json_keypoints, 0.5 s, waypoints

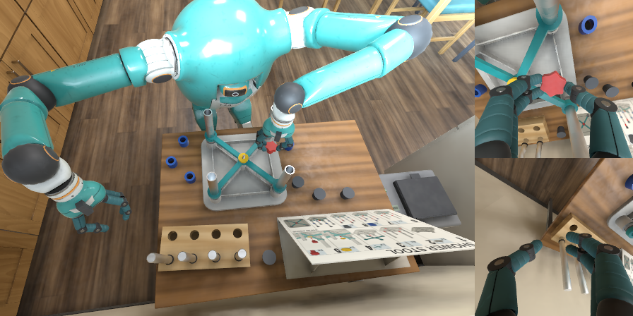R 460 -476 205, 30 11 -95, -35 94 0, 36, tips 0 -27 145, 12 27 147, -12 27 147. L 392 21 161, 0 1 -100, 54 84 0, 30, tips 0 23 145, 12 -25 147, -12 -23 146. Base. Camera 669 -243 787, -40 20 -89, 38 92 4
{"right": {"points": [423.9, -489.6, 318.8, 469.6, -502.9, 205.1, 450.0, -449.9, 205.0], "thumb": [0.0, -27.0, 145.1], "index": [11.5, 26.6, 146.5], "middle": [-11.5, 26.5, 146.6]}, "left": {"points": [392.4, 20.4, 281.5, 405.8, 42.2, 161.6, 378.6, 0.2, 161.4], "thumb": [0.0, 23.3, 145.0], "index": [11.5, -24.8, 146.5], "middle": [-11.5, -22.9, 146.0]}, "base": [0.0, 0.0, 0.000]}

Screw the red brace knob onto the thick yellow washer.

{"right": {"points": [423.6, -489.7, 318.7, 469.4, -503.0, 205.0, 449.7, -449.8, 205.0], "thumb": [0.0, -26.9, 145.1], "index": [11.5, 27.0, 146.5], "middle": [-11.5, 26.6, 146.6]}, "left": {"points": [372.3, -62.6, 306.4, 381.6, -46.9, 186.5, 364.3, -77.0, 186.2], "thumb": [0.0, 13.1, 141.9], "index": [11.5, -14.6, 143.5], "middle": [-11.5, -16.5, 144.7]}, "base": [-0.1, 0.1, 0.000]}
